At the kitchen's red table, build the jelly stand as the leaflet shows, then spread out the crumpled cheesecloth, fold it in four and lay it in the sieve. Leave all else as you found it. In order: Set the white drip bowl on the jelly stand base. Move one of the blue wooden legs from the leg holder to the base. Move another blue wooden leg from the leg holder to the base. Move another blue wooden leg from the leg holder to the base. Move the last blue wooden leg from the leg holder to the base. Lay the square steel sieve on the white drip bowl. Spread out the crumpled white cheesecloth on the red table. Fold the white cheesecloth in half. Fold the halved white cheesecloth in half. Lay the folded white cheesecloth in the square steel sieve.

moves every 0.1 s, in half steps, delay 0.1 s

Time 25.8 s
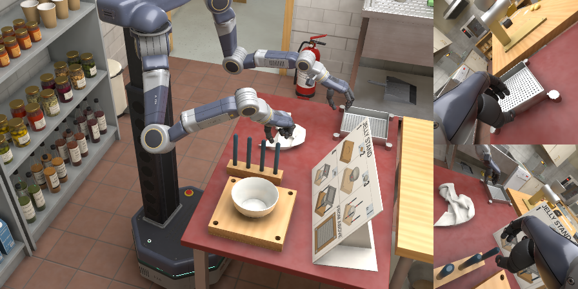C540 R547753558511599505589488545036t515521624i524572625m506573625r490540566l479539559e449737536 L620781639525597492408526530032t515477624i521429625m505430625r488429621l472427609e514753686

hold
hold
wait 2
R497500501 L497500498
hold
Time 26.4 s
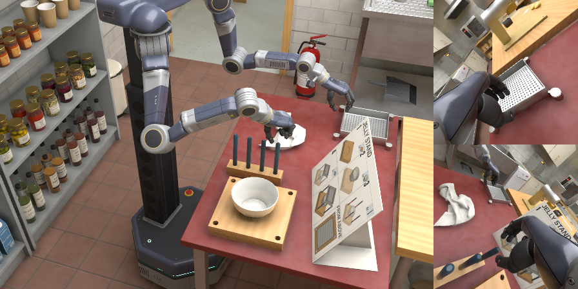C540 R547753558511599505589488545036t515521624i524572625m506573625r490540566l479539559e449737536 L620782639525596492408526530032t515477624i521429625m505430625r488429621l472427609e514753686

hold
L497498501
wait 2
R497512501t500505500i500496500m500496500
R497528501
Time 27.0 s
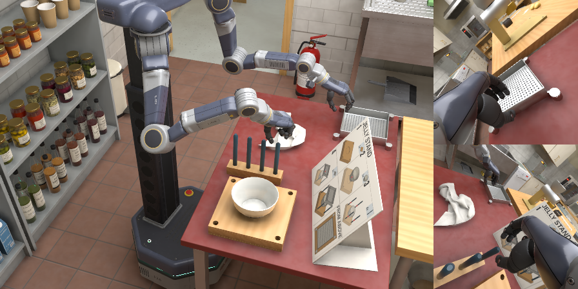C540 R547754557511599505589488545035t515522624i524571625m506572625r490540566l479539559e449737537 L620782639525596492408526530032t515477624i521429625m505430625r488429621l472427609e514753686

R497542501t500505500i500496500m500496500
R497548501t500504500i500496500m500496500
R497542501t500504500i500496500m500496500e490510515
R499532502t500504500i500496500m500496500e492506509
